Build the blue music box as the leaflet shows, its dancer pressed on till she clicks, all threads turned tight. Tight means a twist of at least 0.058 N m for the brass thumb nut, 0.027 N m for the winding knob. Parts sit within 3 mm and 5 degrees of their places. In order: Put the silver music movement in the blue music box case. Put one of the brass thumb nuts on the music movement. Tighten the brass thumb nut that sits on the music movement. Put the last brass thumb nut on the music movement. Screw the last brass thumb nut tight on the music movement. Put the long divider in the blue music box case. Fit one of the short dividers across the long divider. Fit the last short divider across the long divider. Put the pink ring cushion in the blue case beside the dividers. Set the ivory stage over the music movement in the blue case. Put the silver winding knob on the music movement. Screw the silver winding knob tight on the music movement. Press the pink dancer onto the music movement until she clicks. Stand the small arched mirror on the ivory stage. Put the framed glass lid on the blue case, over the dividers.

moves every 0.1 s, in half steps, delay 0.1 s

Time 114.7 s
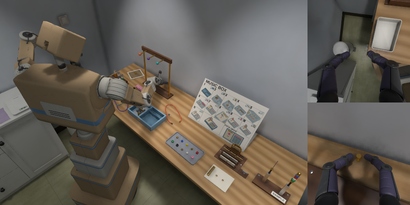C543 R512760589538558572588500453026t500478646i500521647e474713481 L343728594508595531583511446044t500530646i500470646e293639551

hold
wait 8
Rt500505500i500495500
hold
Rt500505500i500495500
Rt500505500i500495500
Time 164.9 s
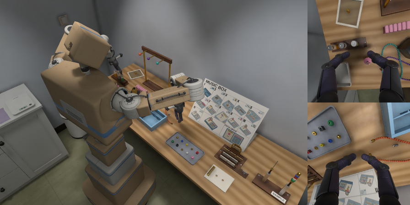C543 R531744467505600495472507596012t500485646i500514646e540648426 L421728589518595526560511421044t500530646i500470646e360638565

R551486461497468500500
R569484449494452500500
R578484444493440501500
R580484442491432502500
R575486446490430501500e499488472
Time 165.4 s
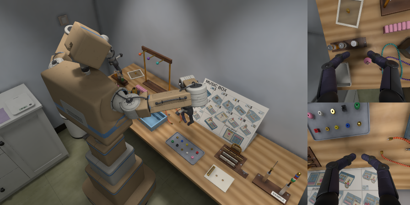C543 R546742457506600493441509580012t500485646i500514646e542647414 L421728589518595527560511421044t500530646i500470646e360638565

R569488449490430501500e499490480
R566488451490430501500e498492483
R566490451490428501500
R565492452489430502500
R566494451487430503500e500508494
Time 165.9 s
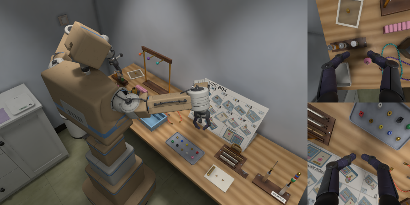C543 R566739443509599490405511528012t500485646i500514646e541645406 L421728589518595527560511421044t500530646i500470646e360638565

R566494451488430505500e502514496
R568498450488430505500e503516503
R572504449487432503500e503520510
R573510447487434503500e504526520
R566520451490444503500e505536527
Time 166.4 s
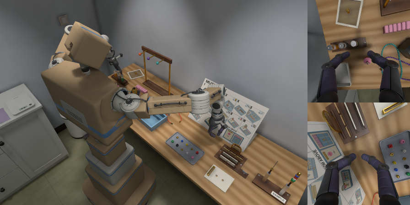C543 R585739429512598486407506464012t500485646i500514646e542648405 L421728589518595527560511421044t500530646i500470646e360638565

R554528456491454502500e502540530
R533526471494470500500e502536524
R515520487497484500500e500528521
R503512495497492500500e500518518
R499502498e500512513
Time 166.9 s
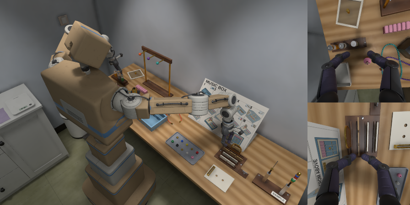C543 R598746420514598484425500434012t500485646i500514646e542656410 L421728589518595527560511421044t500530646i500470646e360638565

R497496500e499508508
hold
hold
hold
hold
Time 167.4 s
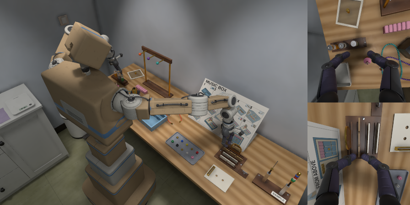C543 R599747419514598483426499433012t500485646i500514646e542658411 L421728589518595527560511421044t500530646i500470646e360638565

hold
hold
R493494498
hold
R494496500
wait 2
R496508498502498499500
